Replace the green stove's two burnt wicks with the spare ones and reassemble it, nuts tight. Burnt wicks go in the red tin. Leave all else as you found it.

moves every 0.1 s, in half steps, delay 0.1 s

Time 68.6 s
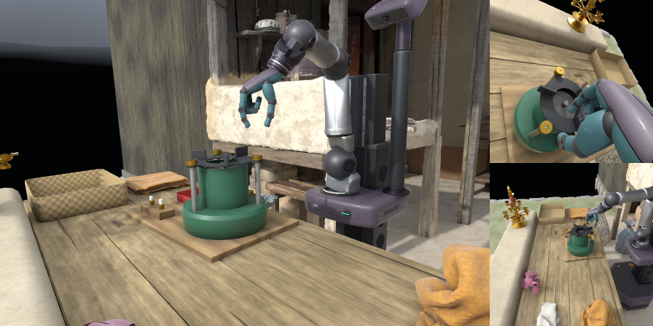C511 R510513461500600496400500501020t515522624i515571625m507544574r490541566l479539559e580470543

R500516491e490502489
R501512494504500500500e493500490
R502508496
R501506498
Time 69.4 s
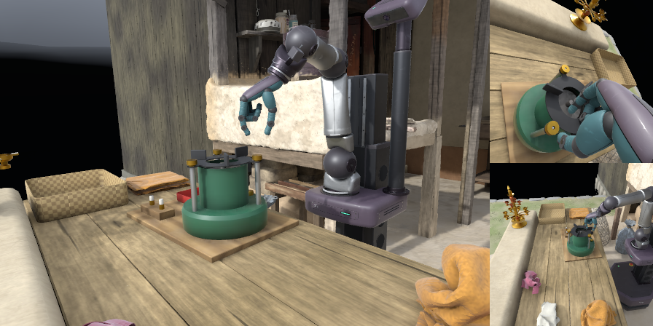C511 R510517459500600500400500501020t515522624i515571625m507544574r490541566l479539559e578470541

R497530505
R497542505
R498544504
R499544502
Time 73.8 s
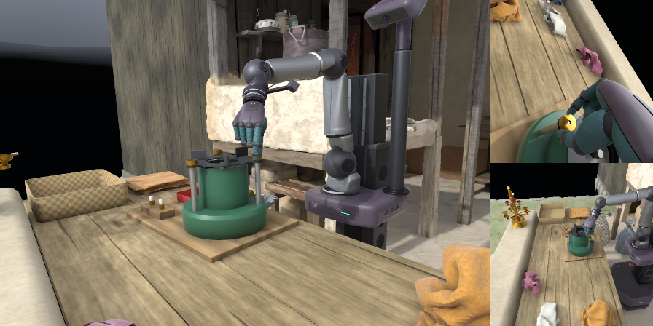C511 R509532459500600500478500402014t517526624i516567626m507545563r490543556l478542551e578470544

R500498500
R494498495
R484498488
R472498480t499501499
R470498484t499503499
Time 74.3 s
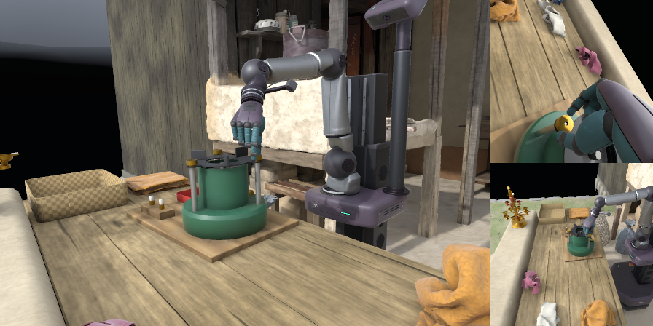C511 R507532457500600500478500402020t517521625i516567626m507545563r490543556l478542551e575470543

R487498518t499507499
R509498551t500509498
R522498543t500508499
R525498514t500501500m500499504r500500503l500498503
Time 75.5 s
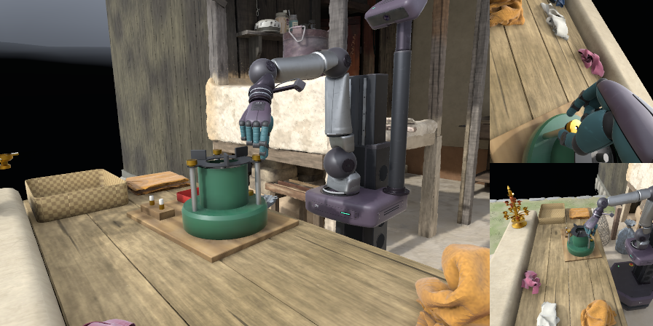C511 R512532456500600500478500402013t516526625i516564625m507544569r490541560l478540555e579470543

R474498514t499500500i499503501r500498503l501499503
R465498513t496502500m500500502r500500502l500500502
R459498498m500500502r500500502l500500501
R461500493t493505499
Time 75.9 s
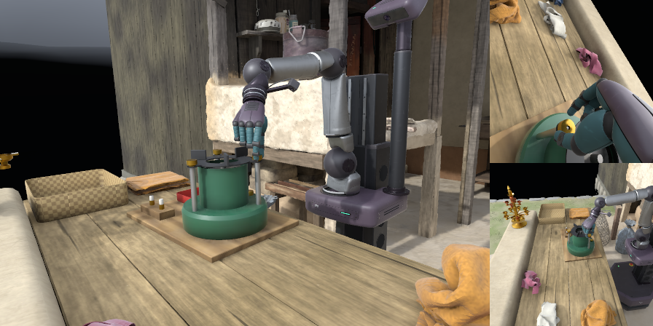C511 R507532457500600500478500402021t519520626i515567626m506543571r490540564l478540558e575470543

R483500523t493509498
R507500552t497510498
R522496543
R525498512t502500500m500500501r500500501l500500501
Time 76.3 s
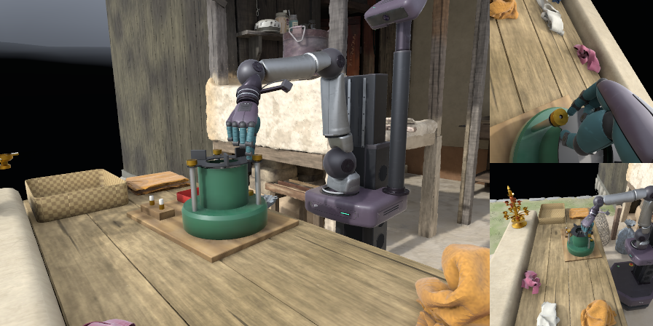C511 R506532462500600500478500402012t512529624i515568626m506543572r490540564l479539558e578470544

R528500491t503498501m500500502
R537500491
R543500507i501496499
R537500511i501494499
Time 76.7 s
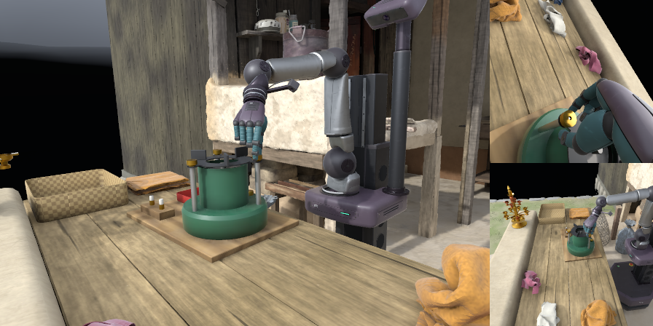C511 R511532461500600500478500402016t515527625i514572626m506543574r490540565l478539559e582470545

R516498481i501492499
R492498452i501492499
R481498460
R477500492i500501500
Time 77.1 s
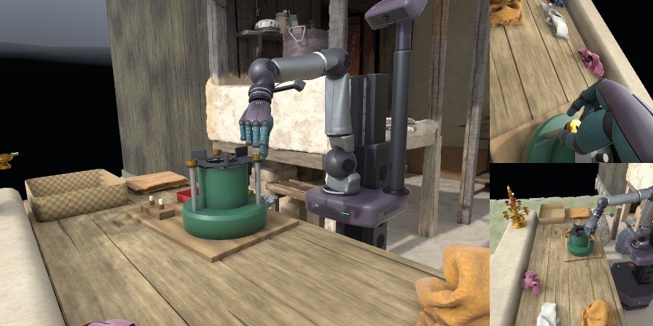C511 R512532456500600500478500402013t516526625i516565625m506543574r490540565l478539559e579470543

R474498514
R465498513t497502499i499502500
R459500498
R461500493t493504498
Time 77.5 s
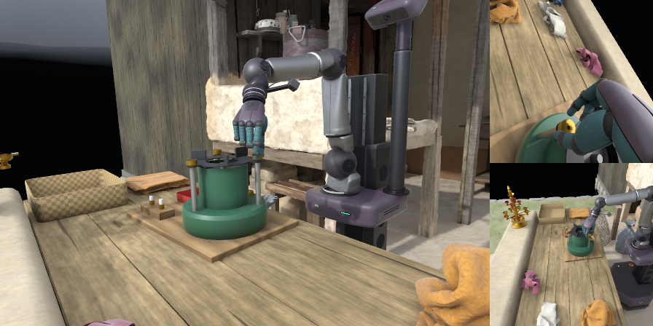C511 R508531457500600500478500402020t519520625i515566625m506543574r490540565l478539559e576470543

R481500522t493508498i500501500
R507500552t496510498
R522498543t499506499
R527498513t502501500l501500501
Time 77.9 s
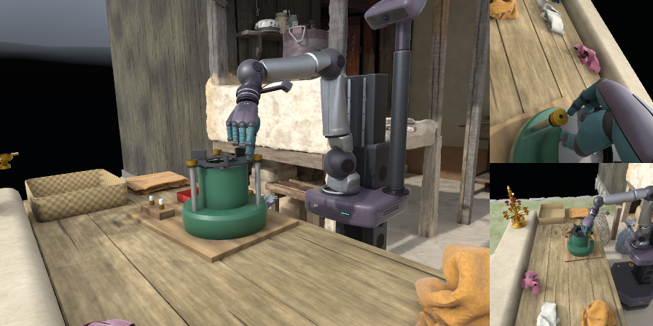C511 R506532462500600500478500402013t512528623i515568625m506543574r490540565l478539559e578470544

R528498491t503498501r500500501
R537498491i501497500
R541500506i501495500
R537500511
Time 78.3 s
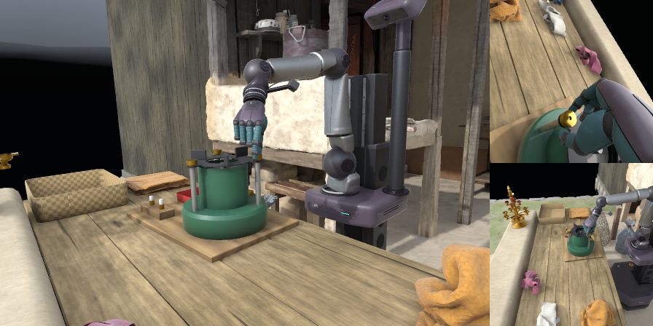C511 R511531461500600500478500402017t515526624i514573626m506543574r490540566l479539560e582470545

R516500481i501492499
R493500453i501491498
R479498459i500495499
R476498491i500501500
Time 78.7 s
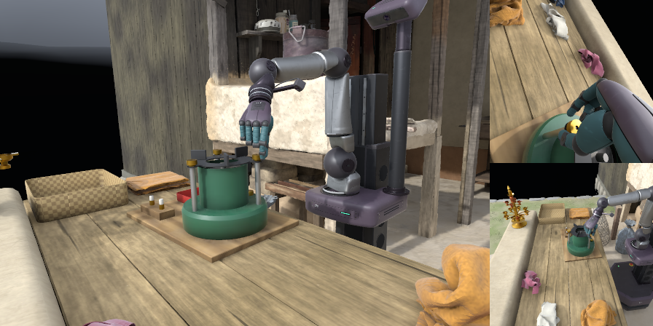C511 R512532456500600500478500402013t515525624i516564625m506543574r490540566l479539560e579470544

R474498514i500503501
R465498513
R459500498t495503499
R461500493t493505499i499501500e462506496
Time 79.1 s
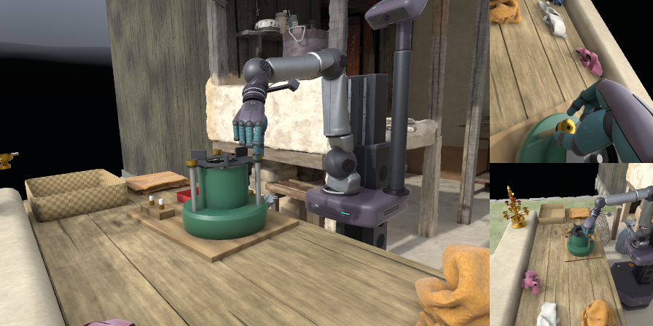C511 R507531457500600500478500402020t519520625i516567626m506543574r490540566l479539560e575470543

R483500523t493509499
R507498552t496511499
R524496544t500505499
R527498513t502500500
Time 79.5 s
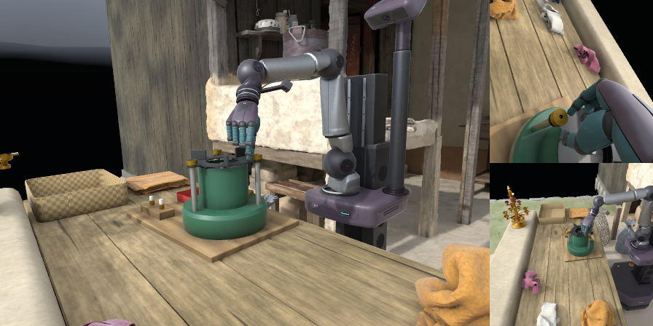C511 R506531462500600500478500402012t512529624i515568626m506543574r490540566l479539560e578470544

R528500491t503497500
R536500490i501497499
R541500506i501495499
R537500511
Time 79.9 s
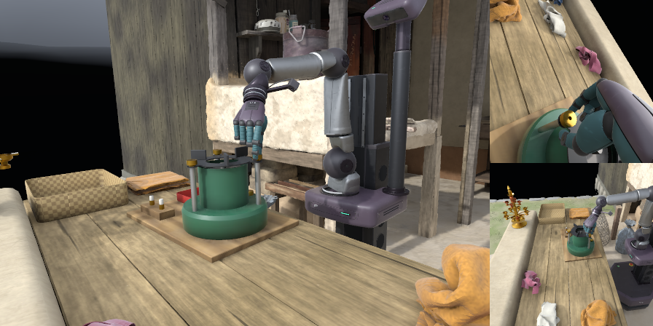C511 R511531461500600500478500402016t515526624i514572626m506543574r490540566l479539560e582470545

R517498482i501492498
R493500453i501492498
R478500461i500497499
R476500491i500501501
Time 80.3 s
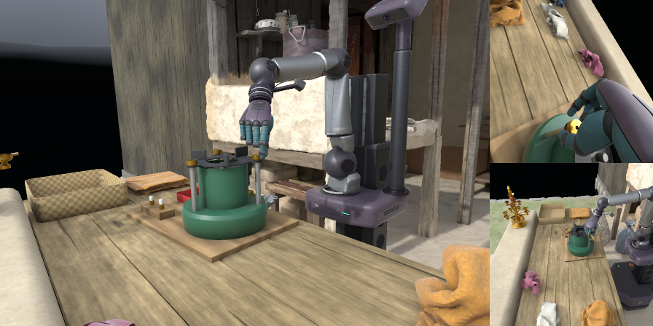C511 R512532456500600500478500402013t515526624i515565624m506543574r490540566l479539560e578470544

R472498513i500502501
R465498513t497502500
R459498498t495502500
R460500486t493505499
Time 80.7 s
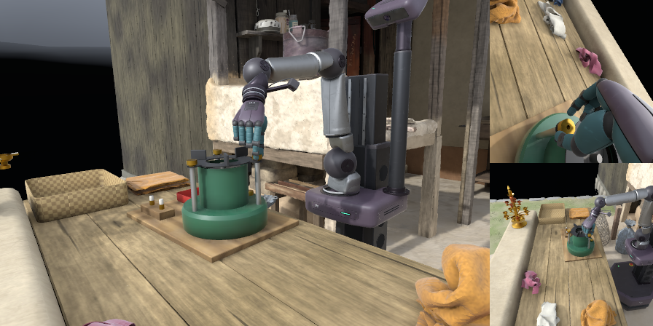C511 R507531457500600500478500402020t519520625i516567625m506543574r490540566l479539560e575470543

R473500483t494509499
Rt497510498
Rt500507499
Rt502500500
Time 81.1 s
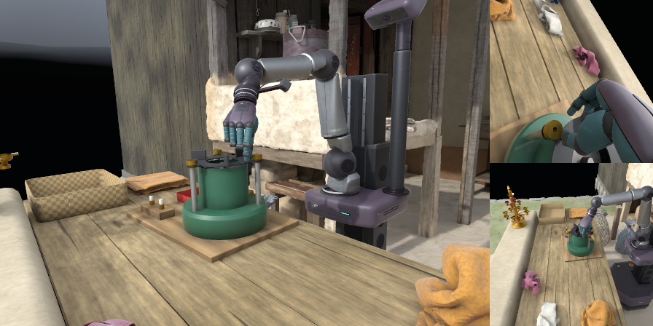C511 R504532455500600500478500402011t512529624i516567625m506543574r490540566l479539560e571471542

Rt503498501
R504498511t503497501
R514498542
R522496566t502498500
R525496549t503498500
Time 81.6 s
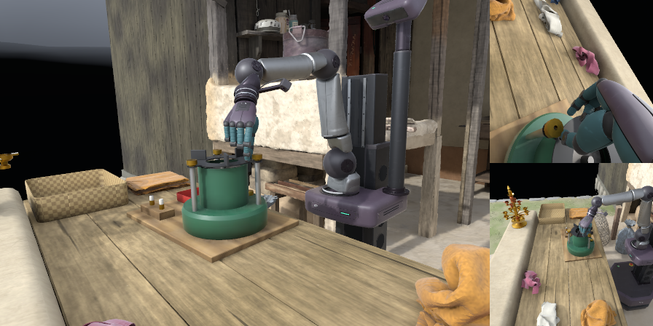C511 R505531458500600500478500402013t514527625i516567625m506543574r490540566l479539560e576470544

R525498514t501499500
R528500491i500498500
R537500491t499501500i501496500
R543500507t499501500i501494499
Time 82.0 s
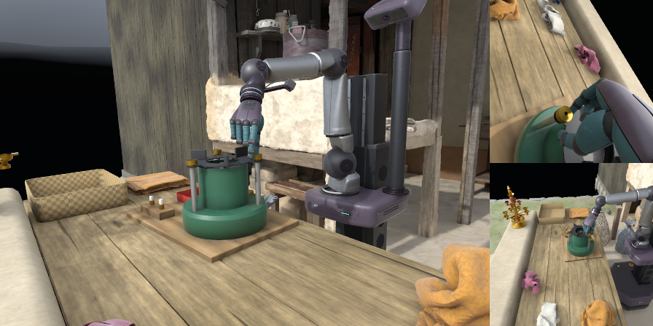C511 R509531461500600500478500402017t516525625i514572626m506543574r490540566l479539560e581470545

R537500511i501492499
R515500483i501490498
R492500452i501491498
R477500459
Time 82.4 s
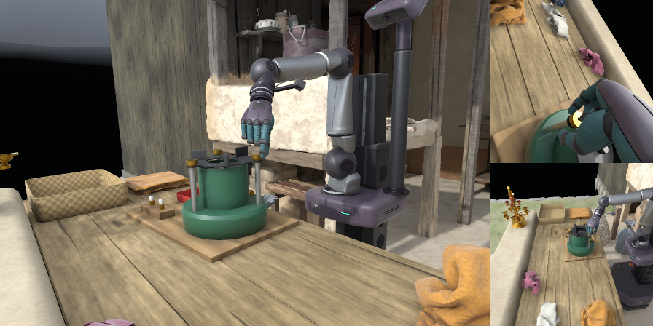C511 R514531460500600500478500402013t515526625i515566625m506543574r490540566l479539560e581470545

R476500489i500501501
R473498511i500503501
R465498513i499503501
R459498498t495502499
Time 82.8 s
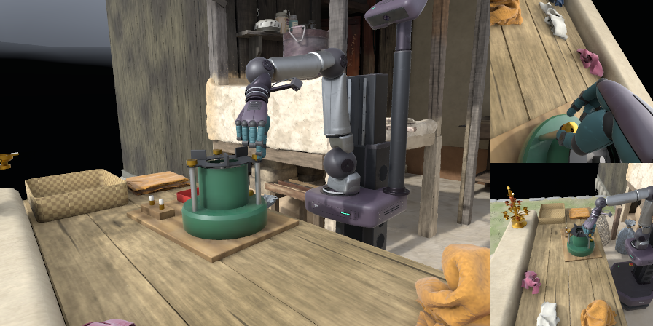C511 R510531457500600500478500402016t519524625i516566625m506543574r490540566l479539560e577470544

R463500494
R483498523t494508499
R507498552t497509499
R522496543t500505499
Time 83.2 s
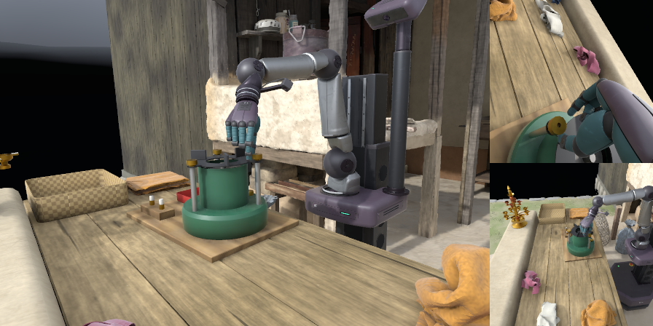C511 R505531459500600500478500402014t513526624i515567626m506543574r490540566l479539560e576470544

R527498513t502500500
R528500491t502498500
R537500491i501497499
R543500507i501495499
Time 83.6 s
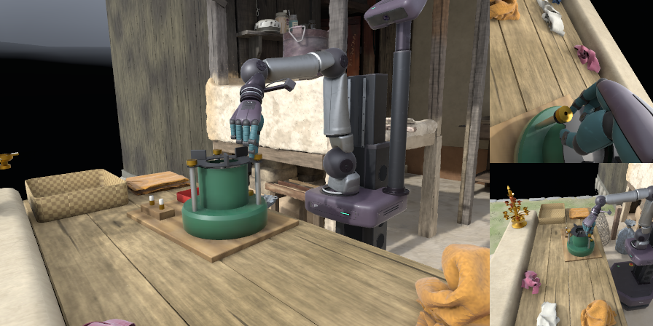C511 R509531461500600500478500403015t514527624i514572626m506543574r490540566l479539560e580470545

R539500511t501499500i502493498
R516500481i502491498
R492500452i501491498
R479500459i500496500
